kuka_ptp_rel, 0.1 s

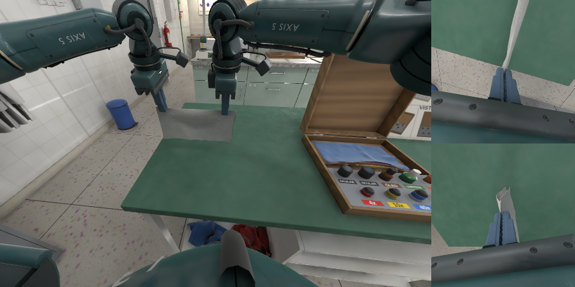R joints 118 6 -100 72 -71 88 -27, 511 19 980, 18 0 -98, -98 -1 -18, 2. L joints 116 42 -96 91 -79 95 138, 511 214 981, 17 1 -98, -98 1 -17, 2. Torso joints 244. Base. Head 6 40. Camera 114 9 1182, 76 7 -64, 10 -100 0

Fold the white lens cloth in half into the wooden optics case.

R: GRIP(0.0)
L: GRIP(4.0)
SET_base({forward 0.0, left -9.4, turn_left 0.08})
